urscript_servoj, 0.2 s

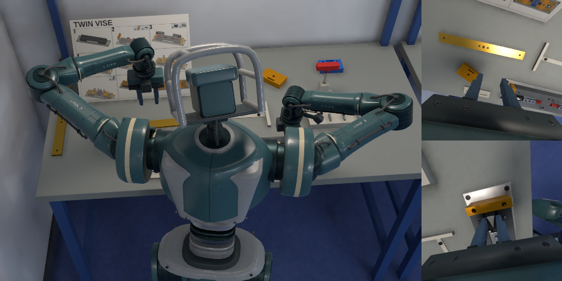R joints 102 57 -115 130 -94 75 152, 338 -212 60, 0 -1 -100, -98 -18 0, 19. L joints 121 62 -113 122 -75 86 -111, 376 252 175, 1 -1 -100, 21 -98 1, 39. Torso joints 402. Base. Camera -848 -90 1409, 65 7 -75, 11 -99 -1
servoj([1.7870, 1.0000, -2.0032, 2.2763, -1.6485, 1.3107, 2.6539]) # right
rq_move(210) # right
servoj([2.1107, 1.0777, -1.9646, 2.1239, -1.3174, 1.5077, -1.9408]) # left
rq_move(165) # left
set_torso([0.402])
set_base([0.000, 0.000, 0.0000])

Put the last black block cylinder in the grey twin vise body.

servoj([1.7879, 0.9997, -2.0023, 2.2780, -1.6481, 1.3120, 2.6559]) # right
rq_move(176) # right
servoj([2.1033, 1.1541, -1.9858, 2.1080, -1.3574, 1.5209, -1.8505]) # left
rq_move(144) # left
